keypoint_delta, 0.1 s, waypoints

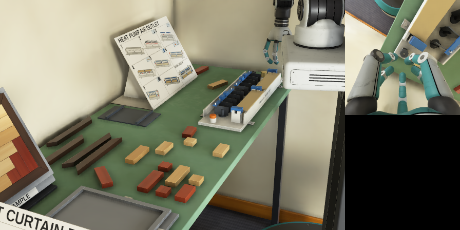R 438 603 1953, -4 100 -9, -66 4 75, 44, tips 0 -30 147, 19 -6 143, 17 24 147, -17 24 147, -28 -9 147. Base. Camera 688, -1 40 92, 100 3 0

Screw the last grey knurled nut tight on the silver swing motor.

R504448467517498481484500518t500487500i522493504m508511500r492511500l488496500 B500501500
